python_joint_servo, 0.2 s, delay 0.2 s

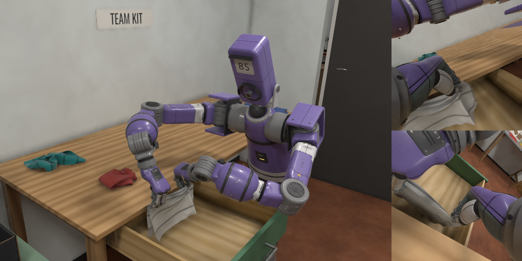R joints 132 38 -96 80 113 -73 -52, 577 -144 837, 0 -25 -97, 0 97 -25, 0, tips 13 40 125, 22 49 125, 5 50 126, -13 47 122. L joints 101 17 -68 96 105 -63 -25, 402 -143 837, -34 -24 -91, 9 95 -29, 0, tips 15 -38 125, 21 -49 125, 4 -49 126, -13 -47 121. Torso joints 266. Base. Camera 1343 557 1491, -77 -54 -35, -58 81 3
right.servo_j([2.306, 0.671, -1.682, 1.392, 1.966, -1.282, -0.902])
right.gripper.move(0.000)
right.move_thumb(0.013, 0.040, 0.125)
right.move_index(0.022, 0.049, 0.125)
right.move_middle(0.005, 0.050, 0.126)
right.move_ring(-0.013, 0.047, 0.122)
left.servo_j([1.762, 0.296, -1.183, 1.676, 1.836, -1.107, -0.429])
left.gripper.move(0.000)
left.move_thumb(0.015, -0.038, 0.125)
left.move_index(0.021, -0.049, 0.125)
left.move_middle(0.004, -0.049, 0.126)
left.move_ring(-0.013, -0.047, 0.121)
torso.move(0.266)
base.move(0.000, 0.000, 0.000)

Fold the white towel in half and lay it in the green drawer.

right.servo_j([2.298, 0.626, -1.746, 1.391, 1.933, -1.231, -0.876])
right.gripper.move(0.001)
right.move_thumb(0.019, 0.076, 0.107)
right.move_index(0.018, 0.028, 0.115)
right.move_middle(0.005, 0.040, 0.120)
left.servo_j([1.685, 0.331, -1.181, 1.673, 1.841, -1.083, -0.502])
left.move_thumb(0.020, -0.072, 0.108)
left.move_index(0.019, -0.029, 0.115)
left.move_middle(0.005, -0.038, 0.120)
